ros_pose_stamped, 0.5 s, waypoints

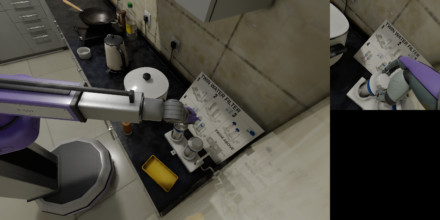R 738 -202 200, 0 -1 -100, 95 32 -1, 47, tips 15 17 122, 24 78 123, 6 79 122, -9 32 78, -18 33 69. Base. Camera 474 -479 812, 28 49 -83, 93 -35 12
pose: {position: {x: 0.7385, y: -0.2023, z: 0.1996}, orientation: {x: 0.584, y: 0.812, z: -0.006, w: 0.003}}
gripper: {position: 0.0468}
thumb: {thumb_x: 0.0151, thumb_y: 0.0166, thumb_z: 0.1217}
index: {index_x: 0.0241, index_y: 0.0783, index_z: 0.1225}
middle: {middle_x: 0.0063, middle_y: 0.0785, middle_z: 0.1225}
ring: {ring_x: -0.0088, ring_y: 0.0316, ring_z: 0.0780}
little: {little_x: -0.0181, little_y: 0.0325, little_z: 0.0694}
base: {forward: 0.0000, left: 0.0000, turn_left: 0.000}

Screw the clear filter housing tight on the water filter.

pose: {position: {x: 0.7390, y: -0.2031, z: 0.2003}, orientation: {x: 0.100, y: 0.995, z: 0.000, w: 0.000}}
gripper: {position: 0.0472}
thumb: {thumb_x: 0.0151, thumb_y: 0.0168, thumb_z: 0.1217}
index: {index_x: 0.0240, index_y: 0.0787, index_z: 0.1231}
middle: {middle_x: 0.0067, middle_y: 0.0790, middle_z: 0.1230}
ring: {ring_x: -0.0086, ring_y: 0.0307, ring_z: 0.0767}
little: {little_x: -0.0180, little_y: 0.0326, little_z: 0.0702}
